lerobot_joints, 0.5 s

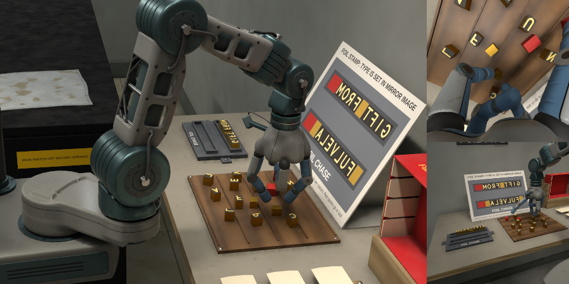R joints 45 -58 9 116 -1 56 30, 501 -36 45, 0 0 -100, 96 -27 -1, 25, tips 0 -22 157, 125 0 137, 0 22 157, 24 0 98. Torso joints 532. Base. Camera -18 -1222 758, 27 87 -42, 96 -28 5
{"j1.pos": 44.5, "j2.pos": -58.2, "j3.pos": 9.0, "j4.pos": 115.5, "j5.pos": -0.5, "j6.pos": 55.7, "j7.pos": 29.5, "grip.pos": 15, "thumb_x.pos": 0.0, "thumb_y.pos": -21.8, "thumb_z.pos": 157.1, "index_x.pos": 124.9, "index_y.pos": 0.0, "index_z.pos": 136.7, "middle_x.pos": 0.0, "middle_y.pos": 22.0, "middle_z.pos": 157.4, "ring_x.pos": 23.5, "ring_y.pos": 0.0, "ring_z.pos": 98.4, "t1.pos": 532.3, "forward.pos": 0.0, "left.pos": 0.0, "turn_left.pos": 0.0}

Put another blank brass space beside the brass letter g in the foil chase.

{"j1.pos": 44.5, "j2.pos": -58.3, "j3.pos": 10.3, "j4.pos": 116.5, "j5.pos": -0.2, "j6.pos": 53.5, "j7.pos": 29.2, "grip.pos": 15, "thumb_x.pos": 0.0, "thumb_y.pos": -21.7, "thumb_z.pos": 157.2, "index_x.pos": 126.2, "index_y.pos": 0.0, "index_z.pos": 135.3, "middle_x.pos": 0.0, "middle_y.pos": 22.3, "middle_z.pos": 157.5, "ring_x.pos": 23.5, "ring_y.pos": 0.0, "ring_z.pos": 98.4, "t1.pos": 532.3, "forward.pos": 0.0, "left.pos": 0.0, "turn_left.pos": 0.0}
